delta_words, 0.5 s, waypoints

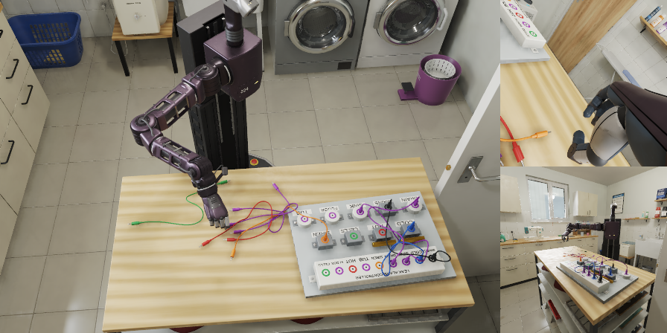R -122 1270 748, 5 99 -12, 45 -13 -89, 12, tips 14 22 91, 14 57 92, 5 37 62, -8 34 55, -18 32 50. Base. Camera 1427, -2 79 61, 100 3 0

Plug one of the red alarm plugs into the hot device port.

R left 59 down 42 away 3 tipnear 8 ccw 6 tipleft 20 open 1t500500500i500500500m500500500r500501500l501500499 B500500500
